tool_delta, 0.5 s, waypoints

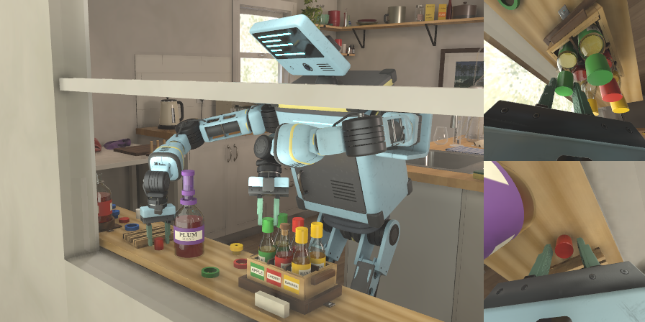R -281 570 1640, 1 100 0, -91 0 -41, 48. L 73 408 1337, -4 91 -40, 100 0 -9, 31. Base. Camera 599, 0 18 98, 100 0 0

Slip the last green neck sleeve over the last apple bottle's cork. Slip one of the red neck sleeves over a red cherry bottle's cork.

R500500500500500500481 L500500501500500500512 B500500500
